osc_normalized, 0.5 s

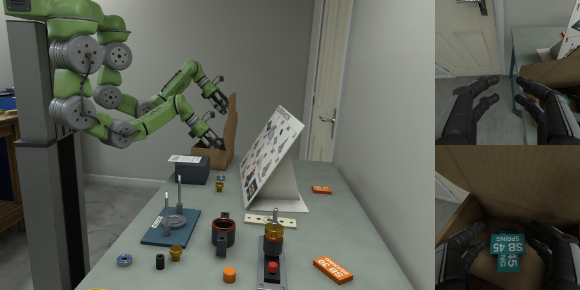R 518 152 68, 69 8 -72, 12 -99 0, 75, tips 18 -46 147, 18 46 146, -18 45 147, -18 -46 147. L 557 342 205, 67 -17 -72, -25 -97 0, 27, tips 18 21 147, 18 -22 147, -18 -22 147, -18 21 146. Base. Camera 474 -1178 432, 3 97 -26, 100 -2 3

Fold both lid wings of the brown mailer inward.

[-0.185, 0.000, 0.400, 0.000, 0.000, 0.000, 0.40, 0.000, 0.133, 0.001, 0.000, -0.129, 0.000, 0.000, -0.129, 0.000, 0.000, 0.126, 0.001, 0.000, 0.000, 0.000, 0.000, 0.000, 0.000, 0.56, 0.000, 0.000, 0.000, 0.000, 0.000, 0.000, 0.000, 0.000, 0.000, 0.000, 0.000, 0.000, 0.000, 0.000, 0.000]
